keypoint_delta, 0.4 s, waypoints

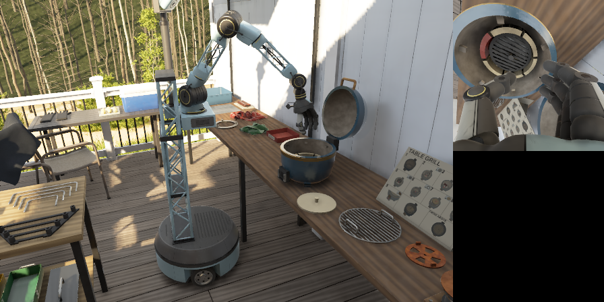R 428 612 1751, 22 97 -5, 66 -11 75, 50, tips 0 -38 176, 30 36 178, 0 36 178, -30 36 178. Base. Camera 894, -2 38 92, 100 5 0

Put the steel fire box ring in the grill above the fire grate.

R481499581517502473562470519t500481500i500518500m500518500r500518500 B500500500
